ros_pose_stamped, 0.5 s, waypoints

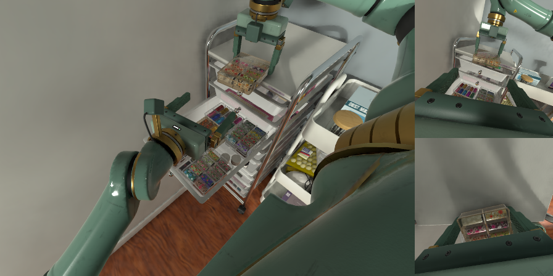R 446 -482 930, -1 0 -100, -98 -19 1, 98. L 406 -266 929, 24 -97 -9, -97 -24 1, 110. Camera 180 -51 1230, 44 -41 -80, -69 -72 0
right_pose: {position: {x: 0.4459, y: -0.4821, z: 0.9298}, orientation: {x: 0.770, y: -0.638, z: -0.005, w: 0.003}}
right_gripper: {position: 0.0983}
left_pose: {position: {x: 0.4059, y: -0.2659, z: 0.9291}, orientation: {x: 0.583, y: -0.453, z: 0.529, w: 0.418}}
left_gripper: {position: 0.1100}

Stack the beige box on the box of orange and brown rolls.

right_pose: {position: {x: 0.4459, y: -0.4820, z: 0.9300}, orientation: {x: 0.770, y: -0.638, z: -0.005, w: 0.003}}
right_gripper: {position: 0.0884}
left_pose: {position: {x: 0.3940, y: -0.2079, z: 0.9332}, orientation: {x: 0.600, y: -0.448, z: 0.528, w: 0.401}}
